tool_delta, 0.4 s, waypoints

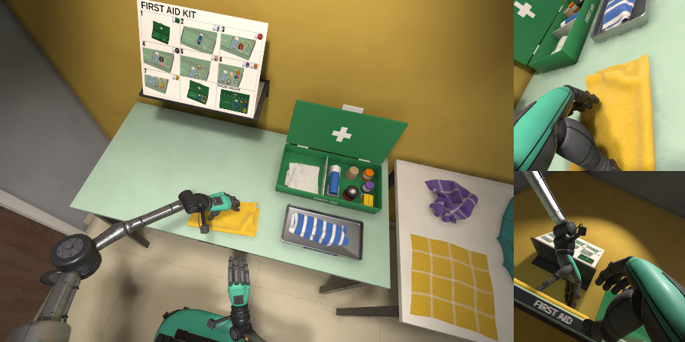R -37 992 156, -10 20 98, -1 -98 20, 54, tips 15 12 124, 21 81 125, 4 81 125, -13 82 121, -28 84 110. L -80 997 352, 1 100 1, -92 1 -39, 96, tips 15 13 123, 21 -105 124, 4 -106 126, -13 -107 122, -27 -101 104. Base. Camera 1019, 5 87 48, 100 -5 0

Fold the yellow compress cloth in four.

R502497501500500500499t500501500i500501500r500500500l500500500 L500499502500500500500t500500500i500500500m500500500r500500500l499497498 B500500500
